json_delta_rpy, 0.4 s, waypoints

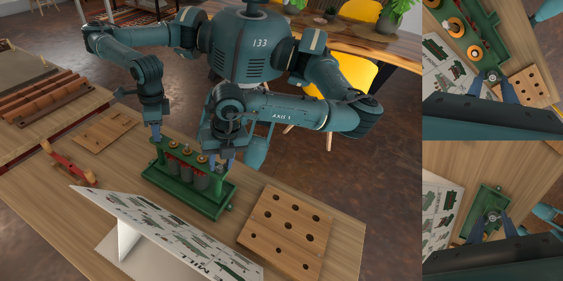R 437 -142 986, 1 -1 -100, -85 -52 0, 36. L 473 79 987, 0 -1 -100, -54 84 0, 36. Base. Camera 846 181 1475, -66 -24 -72, -38 92 5

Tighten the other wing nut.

{"right": {"position": {"x": 0.1, "y": 0.0, "z": 0.1}, "rotation": {"roll": 0.2, "pitch": 0.1, "yaw": -6.8}, "grip": 0.00}, "left": {"rotation": {"roll": -0.1, "pitch": -0.1, "yaw": -7.0}, "grip": 0.00}, "base": {"forward": -0.1, "left": -0.2, "turn_left": 0.0}}
